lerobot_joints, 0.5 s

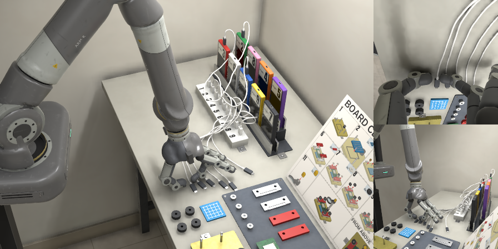R joints -28 40 -9 129 -27 7 24, 472 104 5, 15 -10 -98, 93 34 11, 14, tips 0 -19 157, 30 124 157, 0 18 160, -30 125 157. Torso joints 843. Base. Camera 361 -1024 1251, 7 74 -67, 100 -9 1
{"j1.pos": -27.8, "j2.pos": 39.6, "j3.pos": -8.8, "j4.pos": 129.1, "j5.pos": -26.9, "j6.pos": 7.4, "j7.pos": 24.5, "grip.pos": 9, "thumb_x.pos": 0.0, "thumb_y.pos": -19.3, "thumb_z.pos": 157.1, "index_x.pos": 30.3, "index_y.pos": 124.4, "index_z.pos": 157.2, "middle_x.pos": 0.0, "middle_y.pos": 17.9, "middle_z.pos": 160.2, "ring_x.pos": -30.3, "ring_y.pos": 124.8, "ring_z.pos": 156.6, "t1.pos": 843.4, "forward.pos": 0.0, "left.pos": 0.0, "turn_left.pos": 0.0}

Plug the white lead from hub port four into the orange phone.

{"j1.pos": -27.8, "j2.pos": 39.7, "j3.pos": -8.9, "j4.pos": 129.0, "j5.pos": -26.9, "j6.pos": 7.3, "j7.pos": 24.6, "grip.pos": 0, "thumb_x.pos": 0.0, "thumb_y.pos": -14.5, "thumb_z.pos": 158.3, "index_x.pos": 30.3, "index_y.pos": 124.4, "index_z.pos": 157.3, "middle_x.pos": 0.0, "middle_y.pos": 8.8, "middle_z.pos": 160.3, "ring_x.pos": -30.3, "ring_y.pos": 124.8, "ring_z.pos": 156.7, "t1.pos": 843.3, "forward.pos": 0.0, "left.pos": 0.0, "turn_left.pos": 0.0}
